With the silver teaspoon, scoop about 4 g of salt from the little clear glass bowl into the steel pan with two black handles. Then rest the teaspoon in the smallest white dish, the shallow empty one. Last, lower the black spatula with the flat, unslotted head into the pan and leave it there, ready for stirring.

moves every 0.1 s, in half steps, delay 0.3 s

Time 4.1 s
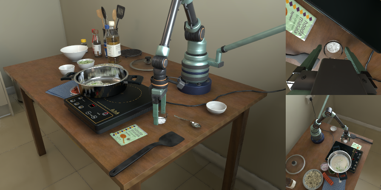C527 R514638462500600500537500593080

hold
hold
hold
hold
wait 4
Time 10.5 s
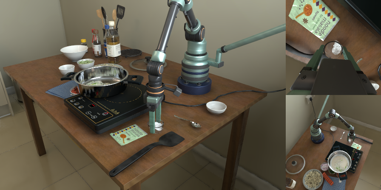C527 R509637447500600500534500594061

hold
hold
hold
R500480500
R503462502
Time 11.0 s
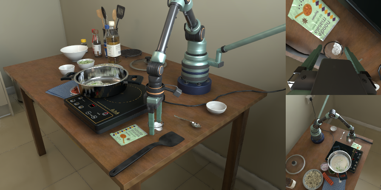C527 R509638447500600500534500594077

R518456512500510500500
R541460524500522500471
R569474540500538500500
R589492553500548500460
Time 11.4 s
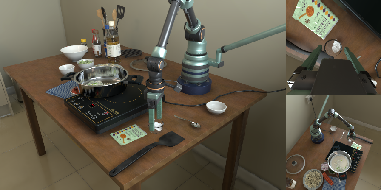C527 R511632448500600500537500593077

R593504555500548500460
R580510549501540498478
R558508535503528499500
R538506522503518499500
